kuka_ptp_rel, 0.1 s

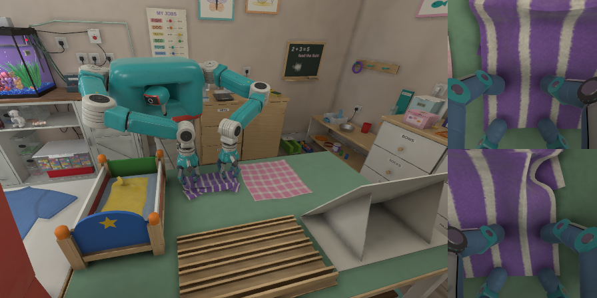R joints 85 16 -88 76 -94 74 43, 447 -2 11, 0 0 -100, -83 -55 0, 46, tips 0 -30 123, 30 0 123, 0 30 123, -29 0 123. L joints 72 42 -78 89 -100 77 5, 482 165 11, -1 0 -100, 55 -84 -1, 46, tips 0 30 123, 29 0 123, 0 -30 123, -29 0 123. Torso joints 390. Base. Camera 1118 -178 546, -78 39 -50, 44 90 3

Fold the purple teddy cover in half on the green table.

R: PTP_REL {A1 -0.15, A2 -0.12, A3 -0.10, A4 -0.15, A5 -0.12, A6 -0.13, A7 -0.03}
R: GRIP(45.9)
L: PTP_REL {A1 -0.13, A2 -0.10, A3 -0.07, A4 -0.14, A5 -0.12, A6 -0.13, A7 -0.04}
L: GRIP(45.6)
